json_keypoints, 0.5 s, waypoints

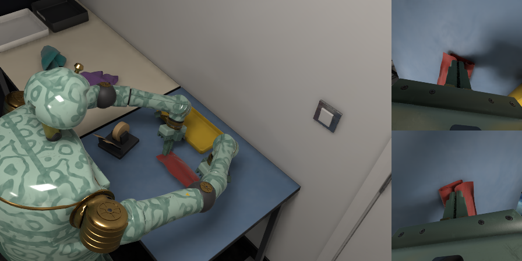R 525 -100 26, -41 9 -91, -91 -1 41, 2. L 521 115 25, -41 -12 -90, 91 1 -41, 3. Base. Camera -96 -734 1282, 46 51 -73, 78 -63 5
{"right": {"points": [574.0, -110.6, 134.8, 534.9, -99.6, 21.3, 514.8, -99.7, 30.4]}, "left": {"points": [570.0, 129.5, 133.5, 531.4, 114.7, 20.3, 510.7, 114.6, 29.6]}, "base": [0.0, 0.0, 0.000]}

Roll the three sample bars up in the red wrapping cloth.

{"right": {"points": [532.3, -109.6, 153.0, 505.3, -99.7, 35.8, 481.6, -99.7, 44.0]}, "left": {"points": [528.6, 129.4, 152.3, 501.6, 115.7, 35.5, 477.7, 115.4, 43.8]}, "base": [0.0, -0.1, 0.000]}
